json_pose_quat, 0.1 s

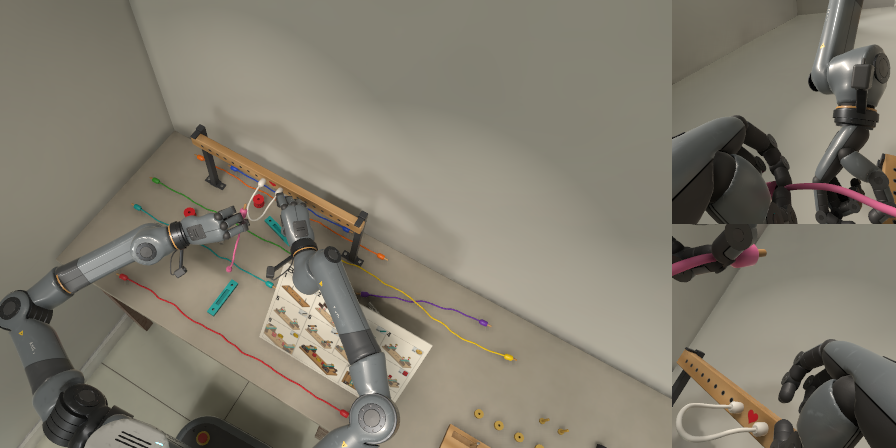R 712 84 317, 49 57 -66, 58 35 73, 7, tips 17 30 108, 25 62 109, 6 44 75, -13 40 67. L 609 128 402, 88 -32 -34, -1 71 -70, 0, tips 17 -38 107, 24 -51 108, 6 -45 63, -14 -43 56. Base. Camera 184 -246 1465, 43 15 -89, 44 -89 7
{"right": {"position": [0.712, 0.084, 0.317], "rotation": [0.102, 0.407, 0.815, 0.400], "gripper": 0.007, "thumb": [0.017, 0.030, 0.108], "index": [0.025, 0.062, 0.109], "middle": [0.006, 0.044, 0.075], "ring": [-0.013, 0.040, 0.067]}, "left": {"position": [0.609, 0.128, 0.402], "rotation": [0.475, -0.200, 0.793, -0.324], "gripper": 0.000, "thumb": [0.017, -0.038, 0.107], "index": [0.024, -0.051, 0.108], "middle": [0.006, -0.045, 0.063], "ring": [-0.014, -0.043, 0.056]}, "base": [0.000, 0.000, 0.000]}

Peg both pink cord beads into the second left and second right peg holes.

{"right": {"rotation": [0.103, 0.407, 0.815, 0.400]}, "left": {"position": [0.609, 0.127, 0.401], "thumb": [0.018, -0.045, 0.104], "index": [0.024, -0.046, 0.105], "middle": [0.006, -0.045, 0.064], "ring": [-0.013, -0.042, 0.057]}, "base": [0.004, 0.000, 0.001]}
